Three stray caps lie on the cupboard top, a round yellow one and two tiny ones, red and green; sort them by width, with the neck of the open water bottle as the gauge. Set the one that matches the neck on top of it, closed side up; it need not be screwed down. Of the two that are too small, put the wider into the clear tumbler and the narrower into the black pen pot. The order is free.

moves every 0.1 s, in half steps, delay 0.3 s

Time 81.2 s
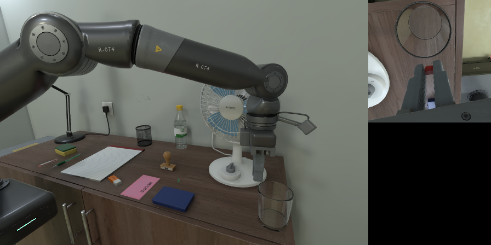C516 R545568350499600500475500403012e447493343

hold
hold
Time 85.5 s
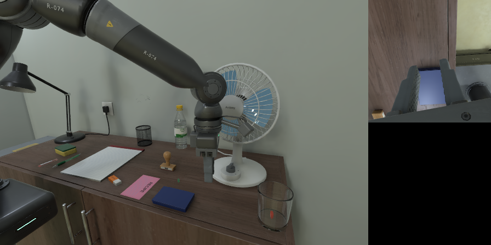C516 R515572358501600500476500403029e426468345

R448524591
R455528591
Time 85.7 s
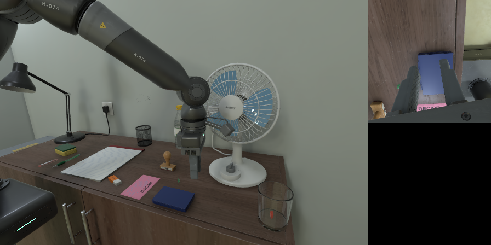C516 R506574366501600500476500403029e422464348

R464528586
R472524564
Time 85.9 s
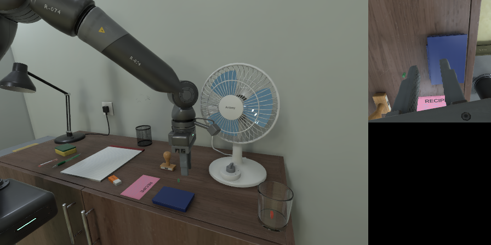C516 R498578378501600500476500403029e419463352

R479518541
R490510519
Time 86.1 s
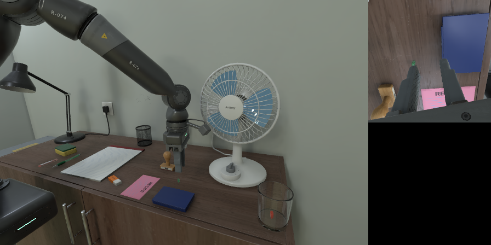C516 R495580385501600499476500403029e418463357

hold
R500498500
